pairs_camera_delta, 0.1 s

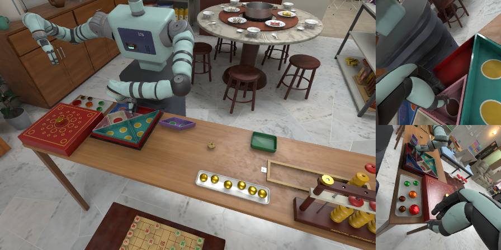R -698 -334 1078, 1 71 70, 54 59 -60, 12, tips 13 27 104, 18 52 105, 3 52 105. L -285 -63 1065, 0 83 56, -16 56 -82, 13, tips 12 -27 104, 18 -52 106, 4 -52 105. Base. Camera 727, -1 -72 -70

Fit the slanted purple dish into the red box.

R: rotation rx=+0.0 ry=+0.0 rz=+0.1 grip=+1 thumb thumb_x=+0 thumb_y=+0 thumb_z=+0 index index_x=+0 index_y=+0 index_z=+0 middle middle_x=+0 middle_y=-1 middle_z=+0 | L: position x=+0 y=-2 z=-1 grip=+1 thumb thumb_x=+0 thumb_y=+1 thumb_z=+0 index index_x=+0 index_y=-1 index_z=+0 | base forward=+0 left=+0 turn_left=+0.0
